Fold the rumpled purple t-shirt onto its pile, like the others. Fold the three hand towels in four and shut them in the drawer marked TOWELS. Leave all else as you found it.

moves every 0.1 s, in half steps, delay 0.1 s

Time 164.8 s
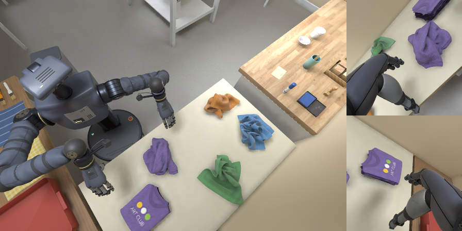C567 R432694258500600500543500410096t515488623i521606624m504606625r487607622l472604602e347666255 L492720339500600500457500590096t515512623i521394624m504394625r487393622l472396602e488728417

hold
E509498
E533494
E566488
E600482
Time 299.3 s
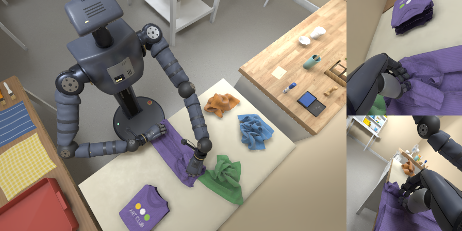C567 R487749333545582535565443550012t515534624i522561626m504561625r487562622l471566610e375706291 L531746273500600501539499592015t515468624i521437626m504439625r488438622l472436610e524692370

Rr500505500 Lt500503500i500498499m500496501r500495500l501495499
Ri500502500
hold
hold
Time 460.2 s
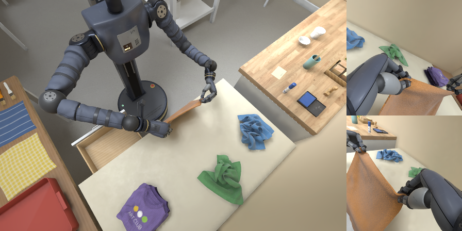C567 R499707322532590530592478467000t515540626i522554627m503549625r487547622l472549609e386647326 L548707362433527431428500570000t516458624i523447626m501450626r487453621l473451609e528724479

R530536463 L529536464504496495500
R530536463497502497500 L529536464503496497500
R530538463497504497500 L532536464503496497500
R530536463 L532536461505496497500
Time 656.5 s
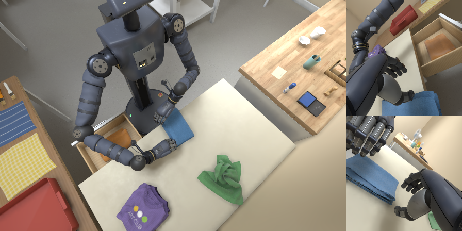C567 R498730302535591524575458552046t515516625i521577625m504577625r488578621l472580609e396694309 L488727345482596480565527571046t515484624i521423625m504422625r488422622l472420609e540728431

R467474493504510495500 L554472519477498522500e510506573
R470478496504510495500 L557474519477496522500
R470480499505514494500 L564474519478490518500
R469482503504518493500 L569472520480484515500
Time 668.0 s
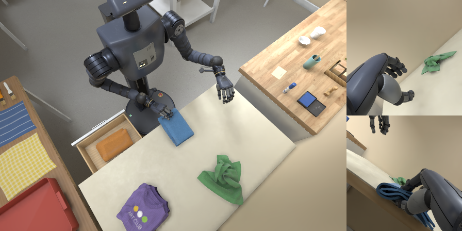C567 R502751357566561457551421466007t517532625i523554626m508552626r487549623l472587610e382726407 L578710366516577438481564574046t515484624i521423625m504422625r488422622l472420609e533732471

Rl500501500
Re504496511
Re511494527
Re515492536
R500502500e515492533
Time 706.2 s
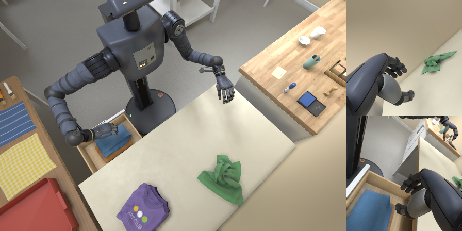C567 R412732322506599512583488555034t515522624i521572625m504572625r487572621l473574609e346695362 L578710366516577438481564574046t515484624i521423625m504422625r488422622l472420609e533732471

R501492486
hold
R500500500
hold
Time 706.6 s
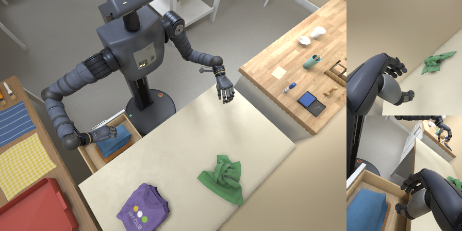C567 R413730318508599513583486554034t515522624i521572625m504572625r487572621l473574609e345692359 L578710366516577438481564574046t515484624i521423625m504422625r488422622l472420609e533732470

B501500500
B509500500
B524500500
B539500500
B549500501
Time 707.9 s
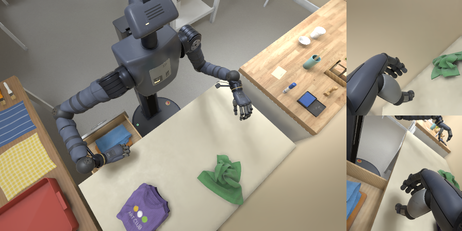C567 R433730294508599513583486554034t515522624i521572625m504572625r487572621l473574609e366692334 L598710341515577438481564575046t515484624i521423625m504422625r488422622l472420609e553732446

hold
hold
hold
hold
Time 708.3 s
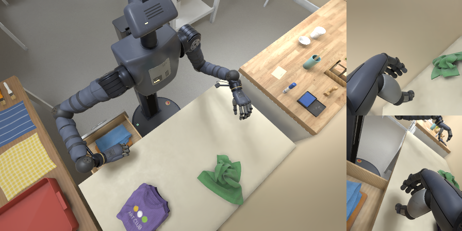C567 R433730294508599513583486554034t515522624i521572625m504572625r487572621l473574609e366692334 L598710341516577438481564575046t515484624i521423625m504422625r488422622l472420609e553732446

R520490501501502498500t500505500i500496500m500495500r500495500l500495500 L502502494503502500500t500495500i500506500m500506500r500505500l500506500e503502487
R543480502501506498500 L506508484504504501500i500510500m500511500e504504473
R564474501501510496500i500496500m500496500 L509512474507504501500t500495500i500504500m500505500r500505500l500506500e504508457
R576470503501510496500t501507498i500497499m500498499 L510514469509506502500t500496500i500504500m500505500r500505500l500506500e503508446
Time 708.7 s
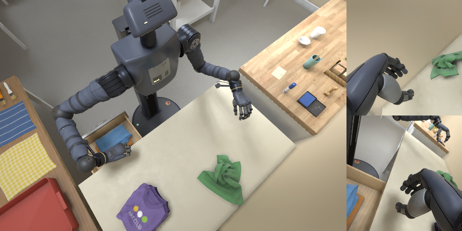C567 R437728294509599513584486552028t515526624i521569625m504568625r487568621l473570609e366691332 L599711340515578439482563576037t515480624i521428625m504428625r488426622l472425609e553732443

R583468503501512496500t500501500i500499500m500499500 L508514468509506502500t500496500r500505500e504506441
R583470503502512494500t500506499i500497500m500498500 L507514467510506500500t500496500e513500453
R584472502502512494500t501512497i500494499m500496499 L507516467510508500500t500493499i500504500e521494465
R586476503501512493500t500497501i500500501m500501500 L510516466510508503500t500498500i500501500e525490469
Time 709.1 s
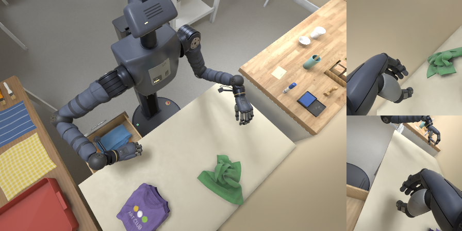C567 R455721295513598513588482545021t515530624i521566625m504566625r487567621l473569609e369689323 L600714333511582444485557581028t515476624i521432625m504433625r488431622l472430609e555733432

R587480502501512493500i500503501 L508516465510506503500t500493498i500504499m500502499e527488470
R587484502501512493500t499491502m500502501 L507514467510506500500t500502500i500499500m501500500e523488472
R574490501502512494500 L506512471507506501500e518490476
R558496502501510496500 L505512475507504501500m500499501
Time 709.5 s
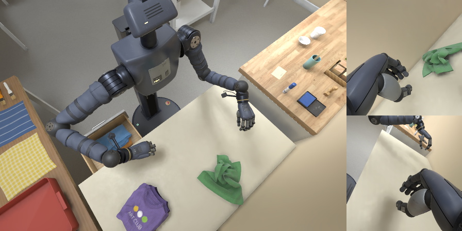C567 R473717295518598513590479537023t515528624i521566626m504566625r487567621l473569609e373680309 L602718326507586450488550586021t515470623i521435625m504434625r488432622l472430609e560731426

R551498501500508497500e525476461 L504510480507504501500
R554498500500508497500e533522470 L504508480506504499500
R560500500498510499500 L505510475506506499500
R562502500497510500500 L504512473507506501500
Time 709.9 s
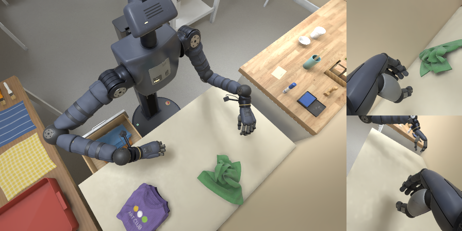C567 R486716296520597512592477531024t515527624i521567626m504566625r487567621l473569609e379676300 L603720321505589455491546588026t515474624i521433625m504433625r488432622l472430609e564729421

R571504502497512500500 L504514470507506501500
R583504503497514500500 L505516468508506499500
R588506503497514500500 L505516465510508500500
R590508501496514502500 L505516463510508500500
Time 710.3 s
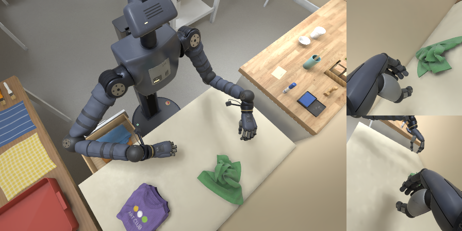C567 R501717296520597509595478523024t515527624i521567626m504566625r487567621l473569609e393692295 L604723315503591460495540591026t515474624i521433625m504433625r488432622l472430609e567727415

R588512503497514503500 L506516461510506500500
R588512503497514503500 L505516463510506500500
R587514502497516500500 L505518463510508500500
R588514500497516500500 L503518461510508500500
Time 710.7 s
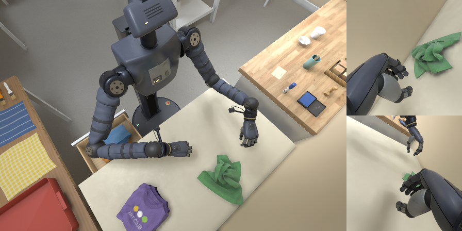C567 R523720296519598505597481512024t515527624i521567626m504566625r487567621l473569609e418705291 L605728306500595468501532595026t515474624i521433625m504433625r488432622l472430609e571721405

R587516499496514502500 L503518461508508499500
R585518498496514502500 L503520461510508498500
R586522496497516503500 L503522461511508499500
R585524495497514503500 L502522460511508499500e513468459
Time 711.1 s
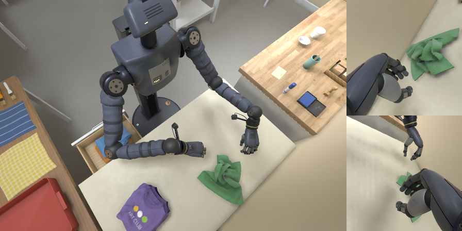C567 R540723296518598501598482503024t515527624i521567626m504566625r487567621l473569609e433709291 L606732298499597474506526596026t515474624i521433625m504433625r488432622l472430609e573717398

R582530492499514504500 L502522460508506499500e513466462
R580538491499514504500 L502524460508506499500e512464463
R576544490499512504500 L501524462510508498500e515460463
R571550489501512506500 L504524464510508498500e510458459
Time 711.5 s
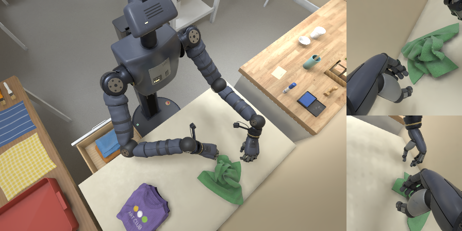C567 R560731294513599499599487491024t515527624i521567626m504566625r487567621l473569609e456711295 L606738289498599483513517598026t515474624i521433625m504433625r488432622l472430609e576707387

R566550489501512506500 L502522466508506499500
R559548489500510503500 L500522469508506499500
R545540490499508502500 L499518476
R532530493499506502500 L500512482504502498500
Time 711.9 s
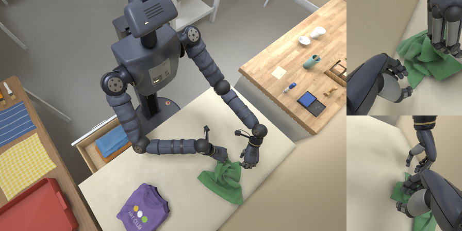C567 R572740292510600499598490484024t515527624i521567626m504566625r487567621l473569609e466711299 L607742283498599490517511598026t515474624i521433625m504433625r488432622l472430609e576701380

R519516495 L499506492
R507506498500502500500
L500500500
hold
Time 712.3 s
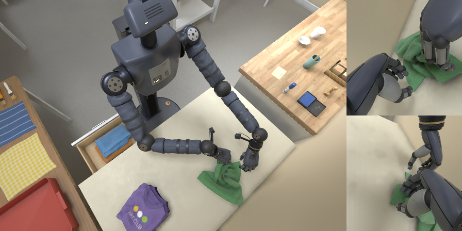C567 R577744291508600498598491481024t515527624i521567626m504566625r487567621l473569609e471710301 L606744280499600492518509598026t515474624i521433625m504433625r488432622l472430609e575697376

L500500500
R498506499 L500506500500502500500
R500516497 L498516499
R503526497 L497524495
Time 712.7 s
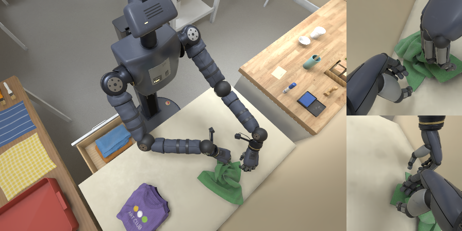C567 R577744291509600498598491481024t515527624i521567626m504566625r487567621l473569609e470710302 L607745280499600492519509598026t515474624i521433625m504433625r488432622l472430609e575697376

R503530497 L495530496
R503528497 L497528497
R501520498 L498522499
R500512500 L500510497
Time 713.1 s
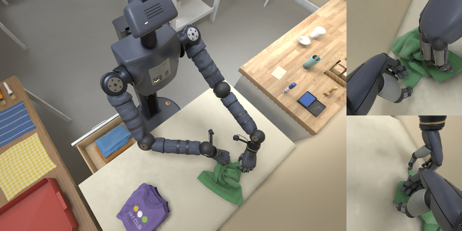C567 R578750290509600498598491481024t515527624i521567626m504566625r487567621l473569609e471712303 L606750280498600492519508598026t515474624i521433625m504433625r488432622l472430609e574697374

hold
hold
hold
L500502500
R498504499 L500504500
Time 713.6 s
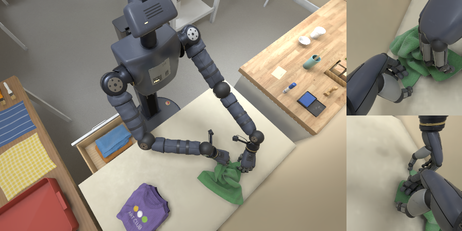C567 R578752290509600498598491481024t515527624i521567626m504566625r487567621l473569609e471712303 L606752279499600491519509598026t515474624i521433625m504433625r488432622l472430609e573696373

Rr501500501 L498506499
R500506500 L498506499
Rl499500500 L500508500
L500508500t500500501
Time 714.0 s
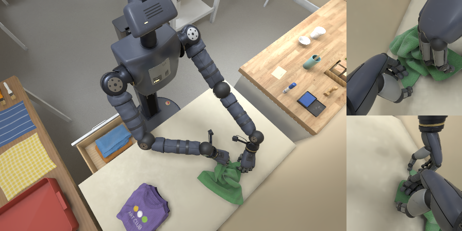C567 R578752290509600498598491481024t515527624i521567626m504566625r488567622l473569609e471712303 L606752279499600491519509598026t515474624i521433625m504433625r488432622l472430609e573696373

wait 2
Rr499500500
hold
Rt500501500i500497500m500498500r499497500l500498500 Lt500497500i500501500m500502500r500502500l500502500
Rt500505500i500494500m500495500r500494500l500495500 Lt500494500i500504500m500505500r500505500l500505500
R500506497i500494500m500495500l500494500 Lm500505500r500505500
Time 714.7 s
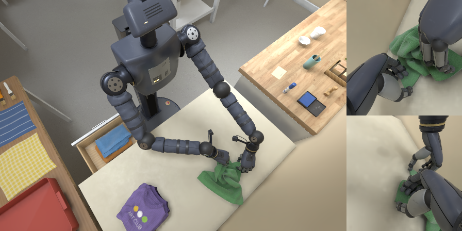C567 R578752290509600498598491481024t515527624i521566626m504566625r487567622l472568609e471712304 L606752279499600491519509598025t515474625i521433625m504433625r488432622l472431609e573695372

R500508497t500504500i500493500m500494500r500494500l500494500 Lt500494500i500505500m500505500r500505500l500505500
Rt500504500i500493500m500494500r500494500l500495500 Lt500494500i500505500m500505500r500505500l500505500
Rt500504500i500493500m500494500r500494500l500495500 Lt500494500i500505500m500506500r500505500l500505500
Rt500504500i500493499m500494499r500494500l500495500 Lt500493499i500505500m500506499r500505500l500505500
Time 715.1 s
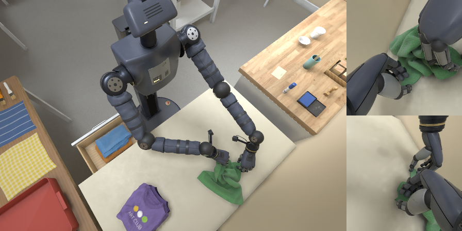C567 R578752290509600498598490482011t515532624i521558626m504559626r487559622l472561609e471712304 L606752279499600491519509598014t515468625i521439625m504439626r488439622l472437609e573695372

Rt500505500i500493499m500494500r500494500l500495500 Lt500493499i500505500m500506499r500505500l500505500
Rt500505500i500494499m500494500r500495500l500495500 Li500505500m500506500r500505500l500505500
Rt500506500i500495499m500494500r500494500l500495500 Lt499496500i501505500r500505500l500505500
Rt500506500m500494499r500494500l500495500 L500510503t499495500i501506500m500505500r500505500l501505500
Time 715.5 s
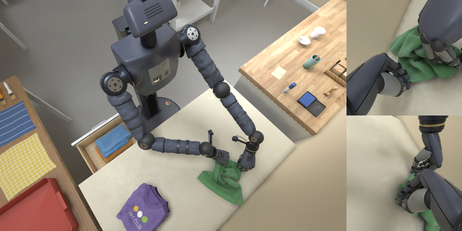C567 R578752290509600498598490482000t515537625i521550625m504553626r487552622l472555609e471712304 L606752279499600491519509598001t516461625i520445626m504445625r488445622l472444609e573695372

Rt500508499l500496500 Lt499494499i500506499m500506499r500506500l501505500
Rt500509499 L500512503502500501500t500493499i500506498m500501499l500504500
Rt500509498i500498499 Lt501489496i499506498m501504498
Rt502520492i499490496m501495497 Lt503475489i498513494m501507496
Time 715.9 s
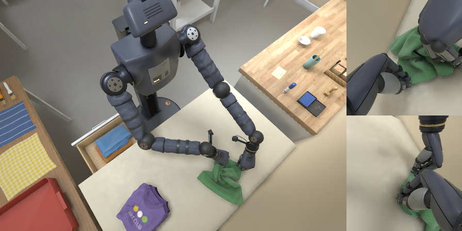C567 R578752290509600498598491482000t515539626i521549625m504548626r487547622l472550609e471712304 L605752279499600491519510598000t515460625i521449626m503448626r488452622l472450609e573695372

Rt504532484i497483492m501491495 Lt505464481i497519491m501511495
Rt505538478i496480489m501490494 Lt506466481i498521490m501510495
Rt506536480i496480490m502491495 Lm501510495
R500508500t506532481 Lt506470482i497520490
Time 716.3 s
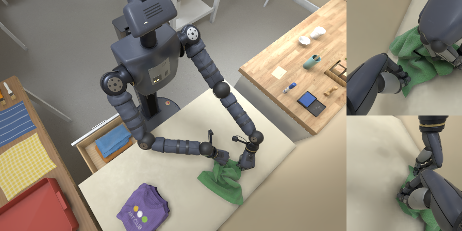C567 R578752290509600498598491482000t514547623i523549625m504546624r487547622l473549609e471712304 L606752279498600491519510598000t513451623i522450626m505449625r488453622l472451609e573695372

hold
Rt506531482
Ri497479489
hold
R498510499
hold
R498508499
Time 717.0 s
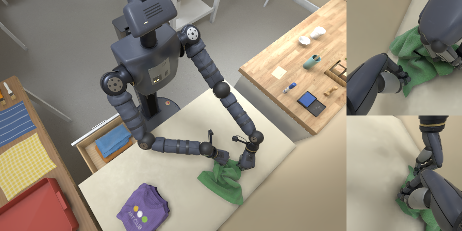C567 R578752290509600497598491482000t513547623i522549625m503546624r487547622l473549609e471712304 L606752279498600491519510598000t513451622i522450626m505449625r488453622l472451609e573695372

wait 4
R497502500 L502504504
R494494501 L501496506
R494484501 L501484508
R493474502 L500476510
R493474502 L499476507t506472483
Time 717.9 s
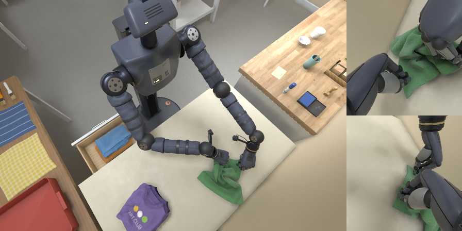C567 R577751290508600498598491481000t513547623i522549625m503546625r487546622l472549609e470712303 L606751280498600491519509598000t513451622i522450626m505449625r488453622l472451609e574697374

R496482502 L499484504
L499492502
Lt504484493i498512495m500507497r500496500l500496500
hold
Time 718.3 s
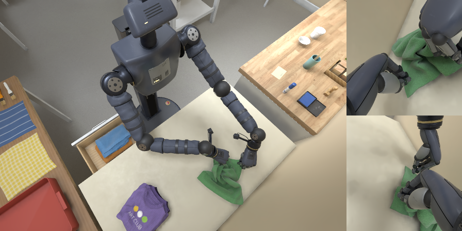C567 R576747290509600498598491481000t513547623i522549625m503546625r487546622l472549609e469712302 L605747281498600491519509598000t513451622i522450626m505449626r488453622l472451609e575699376

Lt504488494i499510495m500506497
Lt502495497i500506497m499503498
Lt501497498i500505498m499502499
Lt501498498i499504499
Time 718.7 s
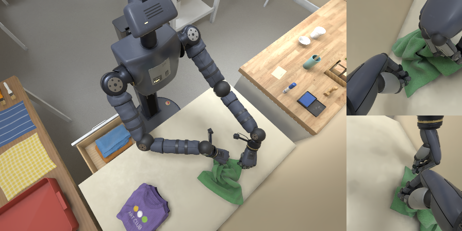C567 R576747290509600498598491481000t513547623i522549625m503546625r487546622l472549609e469712302 L605747281498600491519509598000t514452623i522448626m504449626r488449622l472447609e575699376

Lt501501500i500502500m499500500
L500500500
hold
Lm501500500
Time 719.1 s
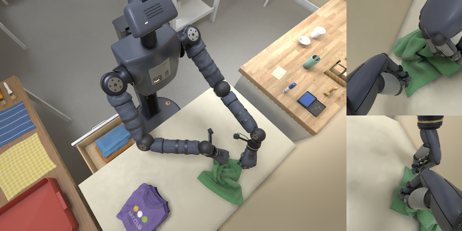C567 R576747290509600498598491481000t513547623i522549625m503546625r487546622l472549609e469712302 L606747281498600491519509598000t513455623i523448626m502449625r488449622l472447609e575698376

Lt500501500i500501500
hold
hold
Lt500499499
hold
hold
hold
hold
hold
hold
hold
Lm500501500
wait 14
Rt506526486i497483492m501494496r500503500l499502500 Lt500501500i500497501m500498500r500498500l500498500
Rt503507495i499497498m500505500r500510501l499507500 Lt500510501i500491501m500491501r499492500l500493501
Rt502486501i499512500m501515501r499515501l499518501 Lt500518501i501484501m499486500r500487500l500489500
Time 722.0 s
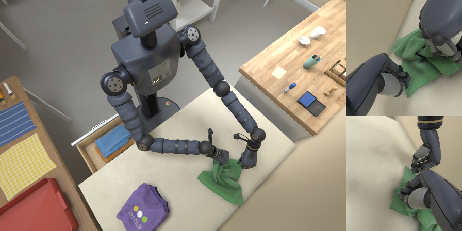C567 R576747290509600498598491481000t513548623i522549625m503546624r487548622l472550609e469712302 L606747281498600491519509598000t513456622i523448626m503449626r488448622l472446609e575698376

Rt502480502i500515500m500515501r500513501l500514500 Lt500517501i501484501m500485500r500490500l500487500
Ri500512501m500511501r501508499 Li499489500r500491500
Ri500508500m501508500r501506499l501504499 Lt501504501i498495499m501496500l501494500
Rt500497500
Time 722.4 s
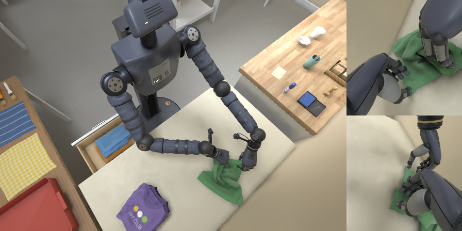C567 R576747290509600498598491481018t515529624i522564626m503561625r487563622l472565609e469712302 L606747281498600491519509598027t513474623i523432628m503433626r487434622l472432609e575698376

Li499500498l500499500
Rl500501500 Lt501499500
hold
L501500498t501499500i500501500
R498500499500498500500 L503500497
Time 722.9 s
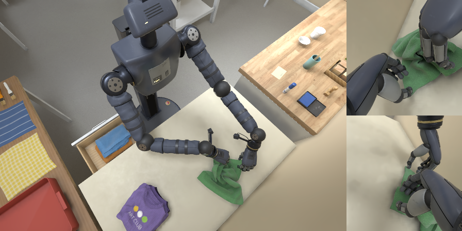C567 R576747290509600498598491481023t515528624i521566625m504566625r488566622l473568609e469712302 L606747281498600491519509598027t515475624i521432625m504432626r487432622l472430609e575698376

R498502496502496501500 L504500495501500498500
R497504495502496501500 L504504495
R498506496500496503500 L504506495503500500500
R498512496 L503510497
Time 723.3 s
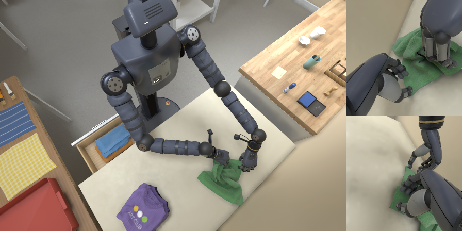C567 R576747290508600499598492483023t515528624i521566625m504566625r488566622l473568609e469711302 L606748280499600492519508598026t515474624i521433625m504432626r487432622l472430609e575697375

R498514499500498500500 L501512496
R499516502 L501514498
R500512500 L501512498
R500508500 L500510500
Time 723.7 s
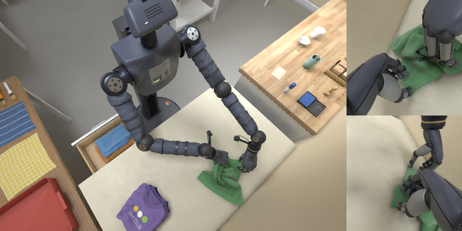C567 R575750289507600499599493485023t515528624i521566625m504566625r488566622l473568609e469711302 L607750279499600493519507598026t515474624i521433625m504432626r487432622l472430609e574694372

R499506502
L500502500
hold
hold
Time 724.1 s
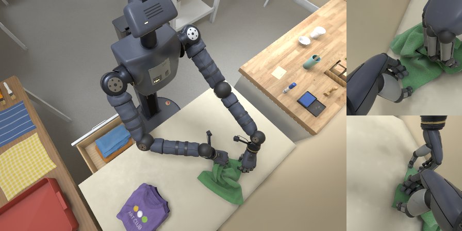C567 R575751290508600499599492485023t515528624i521566625m504566625r488566622l473568609e469712302 L607752279499600493519507598026t515474624i521433625m504432626r487432622l472430609e574693372

R498504499501500496500m500500501
R496506499499500492500 L500502500501500498500
R494506501497500487500 L498502499503498500500
R494506501497500487500
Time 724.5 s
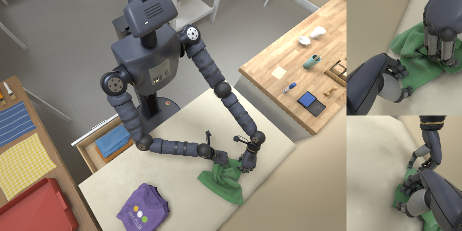C567 R575751289511599499598489485023t515528624i521566625m504566626r488567622l473568609e467713302 L607752279499600493519507598026t515474624i521433625m504432626r487432622l472430609e574693371

Lt500500501
R498504499
hold
Rr500499500
